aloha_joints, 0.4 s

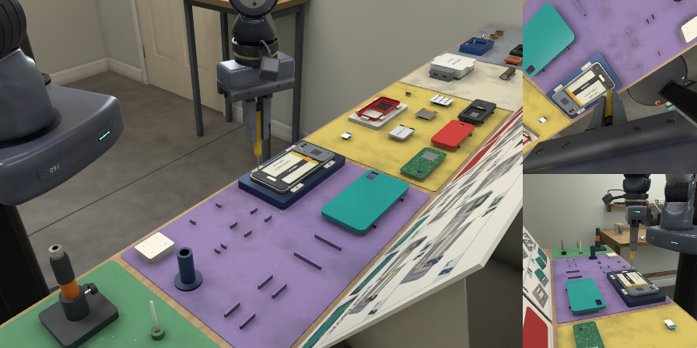R joints -19 38 97 0 46 -124, 456 133 105, 0 0 -100, -61 -80 0, 11. Torso joints 545. Base. Camera 713 -456 449, -33 77 -55, 92 38 -1
[-0.325, 0.655, 1.689, -0.005, 0.797, -2.161, 0.10, 0.545, 0.000, 0.000, 0.000]

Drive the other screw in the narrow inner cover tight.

[-0.323, 0.653, 1.693, -0.007, 0.795, -2.810, 0.00, 0.545, 0.000, 0.000, 0.000]
